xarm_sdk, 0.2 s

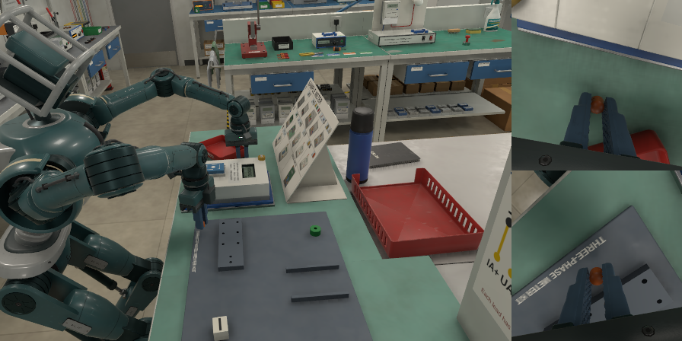R 394 -155 57, 0 0 -100, 52 86 0, 14. L 561 206 30, 0 0 -100, -99 11 0, 14. Base. Camera 420 -1019 710, 13 85 -51, 98 -18 -5
right.set_servo_cartesian([394.0, -154.5, 57.0, -180.0, -0.2, 148.8])
right.set_gripper_position(107)
left.set_servo_cartesian([560.7, 206.0, 30.4, -180.0, -0.2, -96.3])
left.set_gripper_position(108)
base.move(0.0, 0.0, 0.0)

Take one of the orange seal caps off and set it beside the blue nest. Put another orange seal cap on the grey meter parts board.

right.set_servo_cartesian([393.1, -162.5, 35.0, -180.0, -0.2, 144.3])
right.set_gripper_position(0)
left.set_servo_cartesian([560.7, 206.0, 16.4, -180.0, -0.2, -96.2])
left.set_gripper_position(0)
base.move(-0.1, 0.0, 0.0)
